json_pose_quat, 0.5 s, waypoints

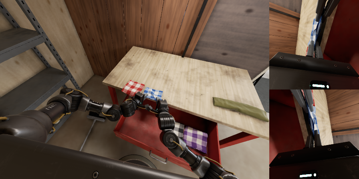R 550 -69 861, 92 19 -36, 38 -8 92, 5. L 567 13 862, 81 -45 -37, -38 8 -92, 4. Base. Camera 125 14 1458, 63 12 -77, 18 -98 0
{"right": {"position": [0.550, -0.069, 0.861], "rotation": [0.324, 0.569, 0.596, 0.465], "gripper": 0.005}, "left": {"position": [0.567, 0.013, 0.862], "rotation": [0.257, -0.458, 0.690, -0.497], "gripper": 0.004}, "base": [0.000, 0.000, 0.000]}

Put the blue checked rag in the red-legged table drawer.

{"right": {"position": [0.529, -0.098, 0.939], "rotation": [0.283, 0.596, 0.609, 0.441], "gripper": 0.003}, "left": {"position": [0.545, -0.017, 0.940], "rotation": [0.225, -0.481, 0.707, -0.467], "gripper": 0.002}}
